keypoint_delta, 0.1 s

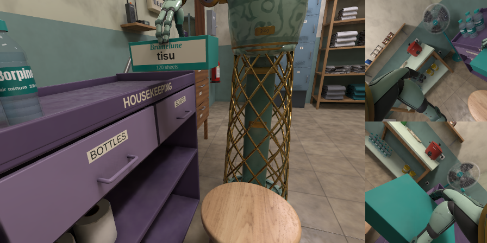R -18 -39 510, 1 100 -1, -37 0 -93, 81, tips 13 -20 98, 18 98 99, 4 97 101. L 242 -226 445, 0 100 0, 36 0 93, 81, tips 13 10 103, 18 -89 104, 3 -89 105. Camera 914, -2 32 95, 100 6 0

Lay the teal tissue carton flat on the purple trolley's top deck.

R451500522500500503499501503t498502501i500493503m500496501 L500500500
